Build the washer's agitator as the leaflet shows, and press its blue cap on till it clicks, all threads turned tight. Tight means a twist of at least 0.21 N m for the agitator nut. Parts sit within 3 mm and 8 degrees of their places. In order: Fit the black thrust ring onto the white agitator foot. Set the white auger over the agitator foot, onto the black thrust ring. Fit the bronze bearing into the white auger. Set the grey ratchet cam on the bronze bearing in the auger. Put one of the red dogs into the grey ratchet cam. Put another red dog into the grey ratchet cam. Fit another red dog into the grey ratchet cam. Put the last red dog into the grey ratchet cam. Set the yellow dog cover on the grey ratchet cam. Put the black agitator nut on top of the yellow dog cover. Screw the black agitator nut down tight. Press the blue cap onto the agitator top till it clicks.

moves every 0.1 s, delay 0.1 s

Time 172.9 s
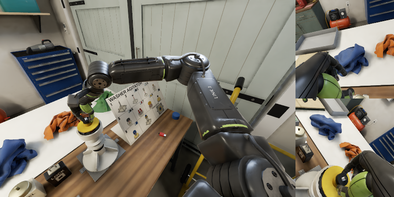C536 R441586333501600500403501525012t515529624i516566625m507544566r490540559l479540553e540537343 L381587288510594532595500469018t515477624i515430626m506457574r490459566l478461560e379549191 E463535

R501499500500519500500
R501498500500519500500
R501498499500519500500m500501498r500501499l500501499e489489495
R501499499501519500500
R500498499500519500500
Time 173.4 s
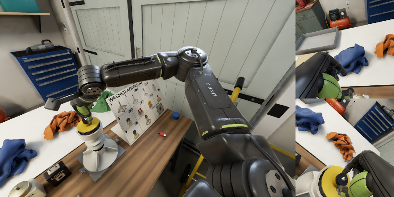C536 R441586333501600499416501554012t515528624i516566625m507545564r490541557l478541552e536532341 L381587288510594532595500469018t515477624i515430626m506457574r490459566l478461560e379549191 E463535

R500498500500519500500t504523492r499501499
R500499500500519500500
R500499500500519500500
R500498499500519500500e484491493
R500498499500519500500
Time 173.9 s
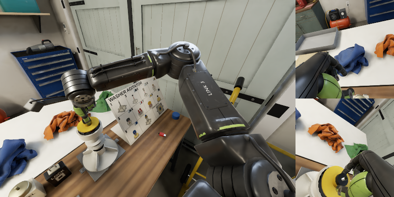C536 R441586333501600500442501582013t515528624i516565625m507545562r490542556l478542551e529528339 L381587288510594532595500469018t515477624i515430626m506457574r490459566l478461560e378549191 E463535

R500499500500519500500
R500499500500519500500
R500498500500516500500
R500498500500511500500t505525492i502479493r500501500
R500499500500508500500
